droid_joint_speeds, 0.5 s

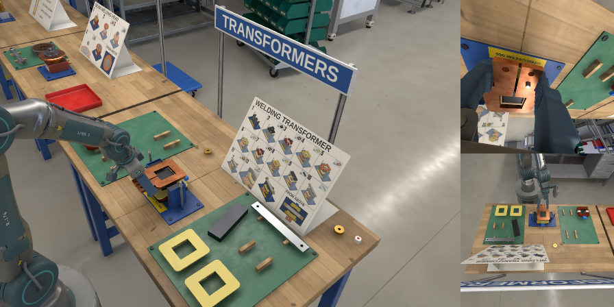R joints -26 1 131 5 25 18, 432 205 88, 33 20 -92, -9 98 18, 68. Torso joints 35. Base. Camera 124 -666 929, 48 61 -63, 81 -59 4

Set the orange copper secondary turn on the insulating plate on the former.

[0.00, 0.03, 0.02, 0.01, -0.04, -0.01, 0.35, 0.000, 0.000, 0.000, 0.000]
